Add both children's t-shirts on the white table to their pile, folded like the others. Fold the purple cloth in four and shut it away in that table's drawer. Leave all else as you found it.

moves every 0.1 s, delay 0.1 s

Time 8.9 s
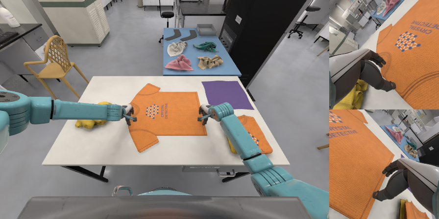C551 R556649356500600499499501600065t515507624i521587626m504587625e580602263 L448649355500600500501500400065t515493625i521413626m504413625e401556296 E500552

L500500500
R501500500
R501501500 L501501500
R500503500 L502502500
R500506500 L504505499
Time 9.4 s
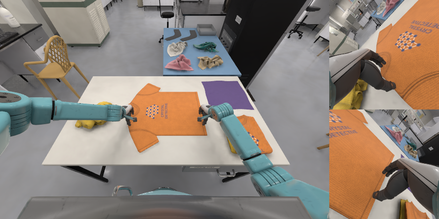C551 R556649356500600500499500600065t515507624i521587626m504587625e580602263 L448649355500600500501500400065t515493625i521413626m504413625e401556296 E500552

R500508500 L505508498
R501509500501500500500 L505509498
R501507500 L504507499
R500504500 L503504500
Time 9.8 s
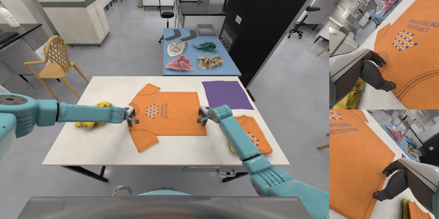C551 R556652356500600501499499600065t515507624i521587626m504587625e579602262 L450652355500600500501500400065t515493625i521413626m504413625e403559297 E500552

R500502500
hold
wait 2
R500500500 L500501500
R500502500 L500502500
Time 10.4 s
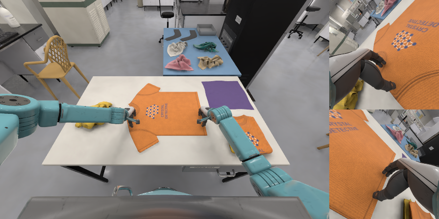C551 R556653356500600501499499600065t515507624i521587626m504587625e579602262 L451653355500600500501500400065t515493625i521413626m504413625e404560297 E500552

R500503500 L500503500
R500504500 L500503500
R500504500 L500503500
R500504500 L501504500
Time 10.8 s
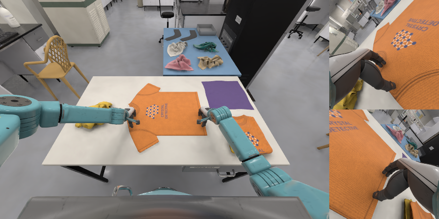C551 R556654356500600501499499600065t515507624i521587626m504587625e579602262 L451654355500600500501500400065t515493625i521413626m504413625e404560297 E500552

R500504500 L501504500
R500503500 L500503500
R500503500 L499503500i500499500
R500504500 L500504500t500495500i500502500m500502500
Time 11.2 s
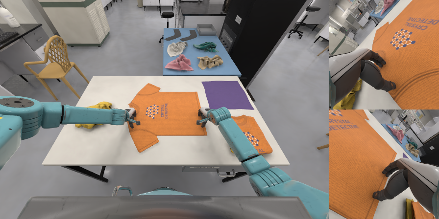C551 R556655356500600501499499600065t515507624i521587626m504587625e579602262 L451655355500600500501500400065t515493625i521413626m504413625e405561297 E500552

Lt500491500i500504500m500503500
L500503499500500500500i500504500m500503500
Li500504500m500503500
Lm500503500
